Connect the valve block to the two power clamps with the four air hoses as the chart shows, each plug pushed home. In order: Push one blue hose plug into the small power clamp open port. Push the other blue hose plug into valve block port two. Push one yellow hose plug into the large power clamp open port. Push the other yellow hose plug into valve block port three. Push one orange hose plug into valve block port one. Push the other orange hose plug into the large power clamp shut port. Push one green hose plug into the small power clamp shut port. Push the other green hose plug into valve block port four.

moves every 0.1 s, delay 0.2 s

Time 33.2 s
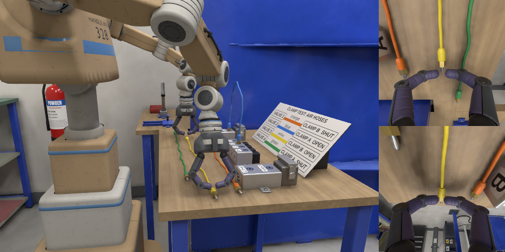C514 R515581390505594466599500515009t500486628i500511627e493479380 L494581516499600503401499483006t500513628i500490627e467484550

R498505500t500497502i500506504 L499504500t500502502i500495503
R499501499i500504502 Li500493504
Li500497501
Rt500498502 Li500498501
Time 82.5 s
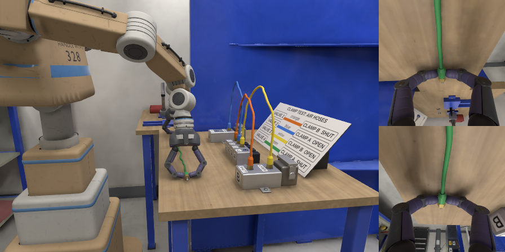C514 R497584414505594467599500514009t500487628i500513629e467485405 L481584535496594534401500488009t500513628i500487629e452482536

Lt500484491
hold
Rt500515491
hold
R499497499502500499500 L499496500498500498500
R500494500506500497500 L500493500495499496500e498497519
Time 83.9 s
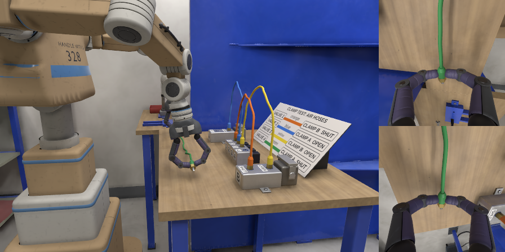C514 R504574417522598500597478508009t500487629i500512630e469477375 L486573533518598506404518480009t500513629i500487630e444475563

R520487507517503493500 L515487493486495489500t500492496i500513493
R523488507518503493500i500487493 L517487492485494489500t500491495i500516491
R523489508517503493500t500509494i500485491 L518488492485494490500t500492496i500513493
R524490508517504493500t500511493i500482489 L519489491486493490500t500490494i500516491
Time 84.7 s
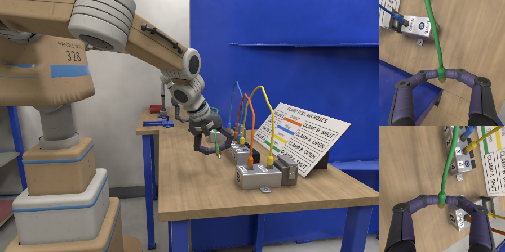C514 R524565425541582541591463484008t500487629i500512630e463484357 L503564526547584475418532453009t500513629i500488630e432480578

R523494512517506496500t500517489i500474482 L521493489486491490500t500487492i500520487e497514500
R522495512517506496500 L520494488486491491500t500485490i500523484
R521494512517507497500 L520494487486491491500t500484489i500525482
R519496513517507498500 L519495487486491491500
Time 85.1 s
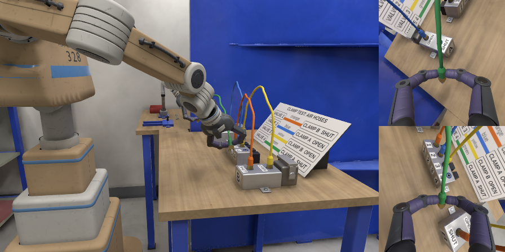C514 R535562431549567555587464467008t500488629i500512630e462490358 L512561521562571466429531437008t500512629i500488630e431486578

R517496514516508498500 L518496486486491492500
R516497514516509498500 L517497486485490492500
R513497514516509499500 L516497486485490492500
R511498515516509500500 L515498486486490492500e499530485
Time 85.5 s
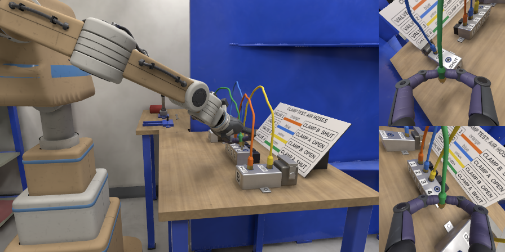C514 R543560437557553563582472450008t500488629i500512630e461498362 L521559515574556462442524422008t500512629i500488630e430495575

R508497514516509501500 L513497485486491493500e497532484
R505498514515509501500t500515491i500476484 L510499486486491494500e496532482
R503498512513509501500t500516489i500474481e492522515 L507499488487491495500
R501499510511508502500t500515491i500476484e491521514 L504499489489492495500
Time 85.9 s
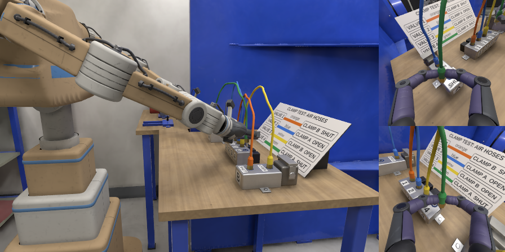C514 R548559443564539566575487435008t500488629i500512630e459506368 L528558510584541463455512411008t500512629i500488630e429507570

R499499506508506501500t500514491i500477484 L502498491492495496500t500486491i500523485e496519486
R498498505506504501500t500511494i500482489 L502499494494496497500t500489494i500518489e496517488
R499498503504503500500t500507496i500487493 Lt500493496i500513493e498510492
Lt500494497i500512494
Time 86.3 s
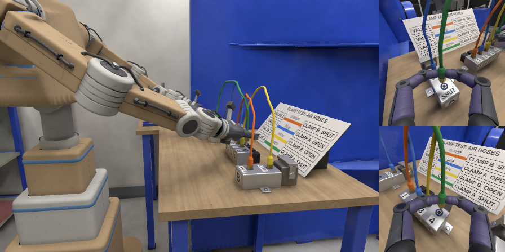C514 R548559446569532564569497428008t500488629i500512630e456513371 L530558507588532466463502407008t500512629i500488630e427514565

L499498499t500493496
hold
hold
hold
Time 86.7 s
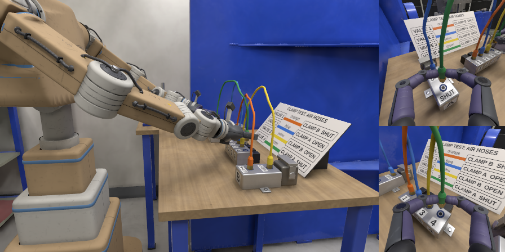C514 R548559446570531564568498427009t500487630i500512630e456513372 L530558506589531467464502407009t500513630i500488630e427515564

R498497500
R498497501
hold
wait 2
R498502499499500501500 L499503500500500501500
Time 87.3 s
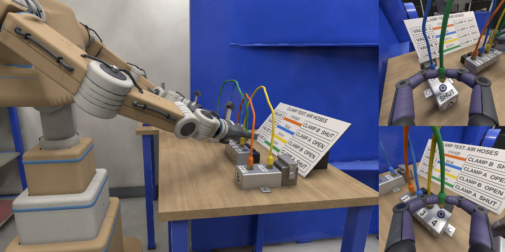C514 R548559446570531564568498427009t500487630i500512630e456513372 L530558506589531466464502407009t500513630i500488630e427515564

R498506498498500502500 L498507500500500502500
R498509499 L498509500501500502500
R498509499499500501500e498506510 L499509500
R498508500e498506510 L499508500
R498506499e499504508 L498506500500500501500
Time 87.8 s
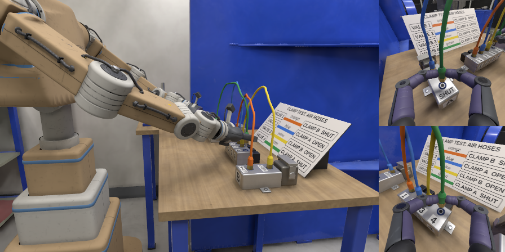C514 R548563446569534564568498427009t500487630i500512630e456515373 L530562506588534467464502407009t500513630i500488630e427516562

R498505500 L498506500
R498505500 L499505500
R498508499t500509495i500486492 L499507500t500492495i500513493e498508492
R499510499t500511494i500483490 L499509500t500490494i500515491e497510492
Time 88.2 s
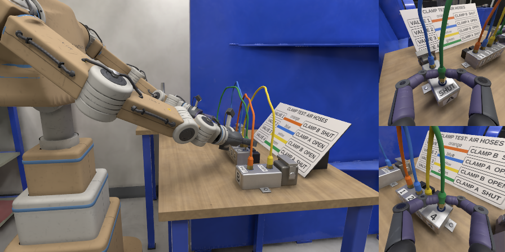C514 R548565446569534564568498427009t500487629i500512630e455516375 L530565506588534467464501407009t500513629i500488630e427517561

R498511499t500512493i500481488 L498512501t500488493i500518489e498508492
R498512499t500514491i500478486 L498512501t500487492i500520487e499506493
R497515499499500501500t500515490i500476484 L497514501t500486491i500522485e499505494
R497516498t500517489i500474482 L497516501t500484490i500525483
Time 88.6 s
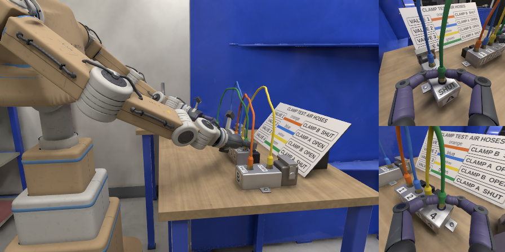C514 R548567446570533564568498427008t500487629i500512630e455517378 L530566506588533466464501407008t500513629i500488630e426519559

R497516498 L498515500
R497515498t500516490 L497514501
hold
R498514498 L497513501
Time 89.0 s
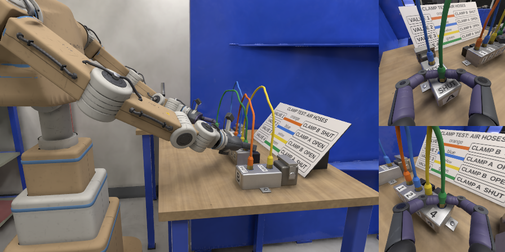C514 R548568446570533564568498427008t500488628i500512629e455517380 L530568506588533467464501407008t500512628i500488629e426520558

R498510498 L497509501
R498505499 L498504500
R498501499 L498500500
R499498499 L498497500
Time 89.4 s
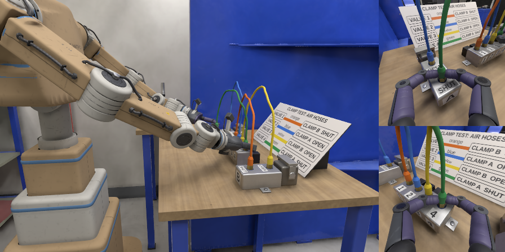C514 R548568446570533564568498427008t500488628i500512629e455517379 L530568506588533467464501407008t500512628i500488629e426520558

R499497499 L499496500
hold
R499497500 Lt500486491i500523485
Lt500484489i500525482
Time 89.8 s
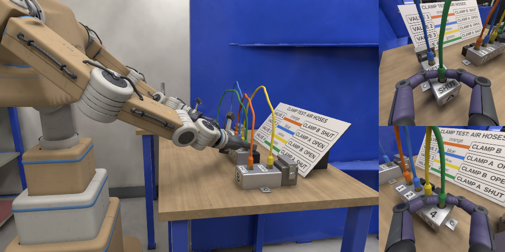C514 R548568446569535563568498427008t500488628i500512629e455517377 L530567507588535467464501407008t500512629i500488629e426520560

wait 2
R499498500t500509495i500486492 L499498500t500492495i500514492
R498498499t500500499i500499500 L498498500t500501500i500501500
R493495495t500498500i500501500 L492495502t500502500i500498500
R488491490t500496500i500503500 L485491505t500504500i500496500
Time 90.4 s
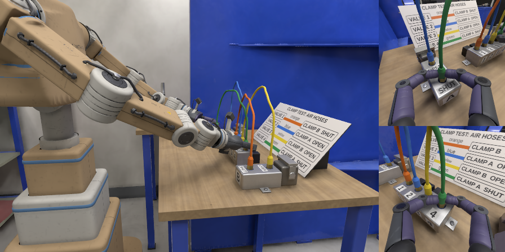C514 R548568446569534563568498427009t500487629i500513630e455517377 L530567507588534467464502407010t500513629i500487630e426520560

R480485484t500493501i500506499 L476486509t500506501i500494500
R475481480t500494501i500506500 L471482511e485491527
R473478477 L467479512e483488529
R474477477i500502501 L468478512e481488528
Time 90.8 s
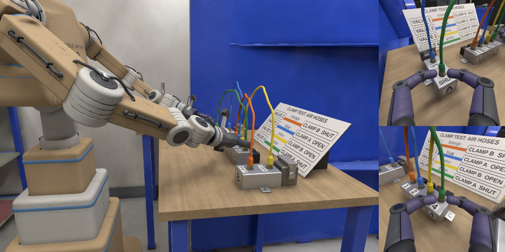C514 R541563440570535563568498426021t500481630i500518630e451516363 L521562510588534467464502407021t500519630i500482630e420518569

R478480480 L472481511e483490522
R483485485 L479485508e487492516
R490491492 L488491504e494495508
hold
